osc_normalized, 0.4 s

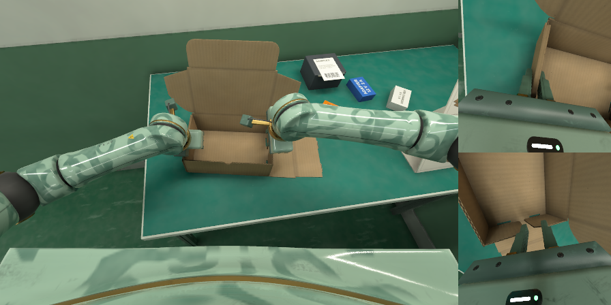R 460 -120 80, 39 3 -92, 92 7 39, 27. L 466 119 45, 48 -5 -88, -5 -100 3, 12. Base. Camera 116 -2 596, 49 0 -87, 0 -100 0

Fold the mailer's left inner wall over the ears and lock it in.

[0.000, 0.000, 0.000, 0.000, 0.000, 0.000, 0.47, -0.001, 0.003, -0.042, 0.003, 0.010, -0.001, 0.85, 0.000, 0.000, 0.000]
